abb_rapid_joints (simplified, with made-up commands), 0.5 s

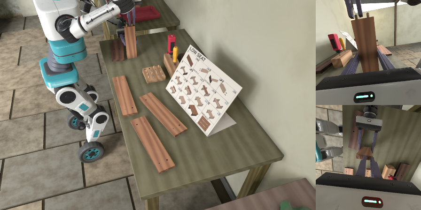R joints 116 20 -100 89 -65 90 -13, 451 -60 257, 0 0 -100, 99 -17 0, 16. L joints 55 33 -84 77 -12 55 -114, 435 -53 117, -16 -99 1, -99 16 -1, 68. Torso joints 333. Base. Camera -79 -1477 998, 32 64 -70, 89 -45 0
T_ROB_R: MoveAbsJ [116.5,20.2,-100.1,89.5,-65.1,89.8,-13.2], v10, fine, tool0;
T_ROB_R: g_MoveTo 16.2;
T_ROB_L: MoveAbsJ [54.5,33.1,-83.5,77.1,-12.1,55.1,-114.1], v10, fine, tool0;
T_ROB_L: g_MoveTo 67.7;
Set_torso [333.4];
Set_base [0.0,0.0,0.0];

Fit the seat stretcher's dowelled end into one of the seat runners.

T_ROB_R: MoveAbsJ [118.0,28.4,-101.6,94.4,-65.4,90.4,-9.0], v150, fine, tool0;
T_ROB_R: g_MoveTo 56.2;
T_ROB_L: MoveAbsJ [57.7,38.7,-81.7,75.3,-11.7,62.8,-110.5], v150, fine, tool0;
T_ROB_L: g_MoveTo 54.0;
Set_base [0.1,0.0,0.0];
